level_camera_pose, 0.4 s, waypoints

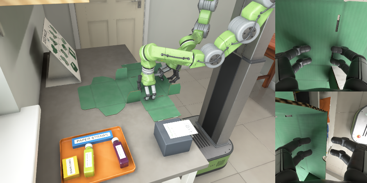R 186 654 1010, -43 89 -15, 84 45 30, 48, tips 19 -32 130, 18 32 131, -18 32 131, -18 -32 131. L 65 645 843, -1 100 1, 35 1 -94, 47, tips 18 31 131, 18 -33 131, -18 -32 131, -18 32 131. Base. Camera 1506, 2 59 81, 100 -3 0
R547664503457589485584545530048t500500500i500500500m500500500r500500500 L516661461499600501535501406047t500500500i500500500m500500500r500500500 B500500500

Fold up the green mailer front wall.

R539664500457589485584546530048t499500500m500500501r500501500 L517664461500600500535500406057t501502502i500493504m500498501r500499500
